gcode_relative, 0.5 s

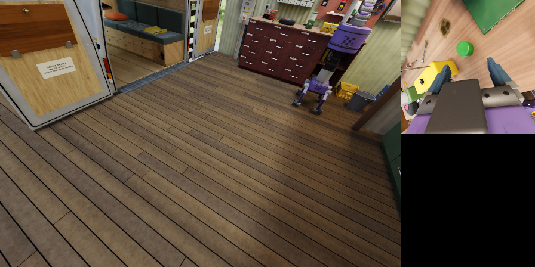R 695 -51 1046, 60 17 -78, -34 -83 -45, 88. Base. Camera -3002 360 1336, 66 33 -68, 53 -84 10

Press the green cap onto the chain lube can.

G91 G1 X21.1 Y29.6 Z-38.3 A-16.1 B-3.9 C12.6 S88.0
